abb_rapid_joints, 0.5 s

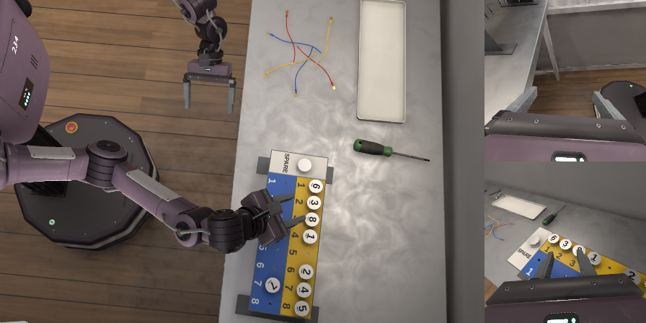R joints 50 -18 38 78 -27 -82 148, 745 -208 167, 68 40 -62, 51 -86 1, 45. L joints 88 51 -115 94 -25 30 -135, 510 88 6, 2 -76 -65, -99 8 -13, 110. Torso joints 665. Camera 655 -448 1277, -3 29 -96, 100 10 0
T_ROB_R: MoveAbsJ [50.0,-17.5,38.0,77.6,-26.6,-82.0,148.3], vmax, fine, tool0;
T_ROB_R: g_MoveTo 44.7;
T_ROB_L: MoveAbsJ [88.0,50.6,-115.1,94.4,-25.0,30.0,-135.0], vmax, fine, tool0;
T_ROB_L: g_MoveTo 110.0;
Set_torso [665.0];

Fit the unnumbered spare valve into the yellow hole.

T_ROB_R: MoveAbsJ [57.4,-18.7,38.1,61.3,-31.9,-81.6,146.0], vmax, fine, tool0;
T_ROB_L: MoveAbsJ [88.2,50.7,-115.0,94.5,-25.1,29.9,-134.9], vmax, fine, tool0;
Set_torso [664.2];
